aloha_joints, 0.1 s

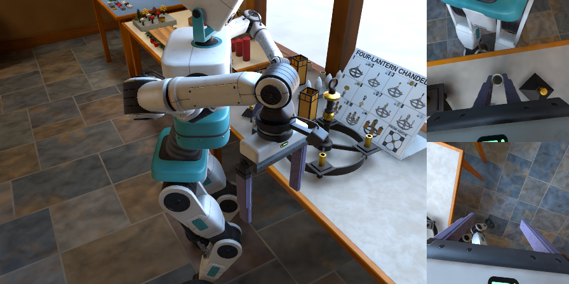R joints 31 127 -24 81 -60 105 -152, 234 -619 1145, 0 0 -100, -77 -64 0, 128. L joints 85 59 -108 128 -80 71 -87, 241 177 812, -37 -21 -91, -49 87 0, 28. Torso joints 329. Base. Camera 171 -1184 1701, -7 81 -59, 100 5 -5
[1.485, 1.030, -1.882, 2.226, -1.391, 1.243, -1.521, 0.22, 0.538, 2.209, -0.422, 1.418, -1.053, 1.835, -2.655, 1.00, 0.329, 0.000, 0.000, 0.000]

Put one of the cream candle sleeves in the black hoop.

[1.561, 1.037, -1.879, 2.277, -1.343, 1.211, -1.359, 0.00, 0.525, 2.211, -0.408, 1.404, -1.050, 1.843, -2.660, 1.00, 0.325, 0.000, 0.000, 0.000]
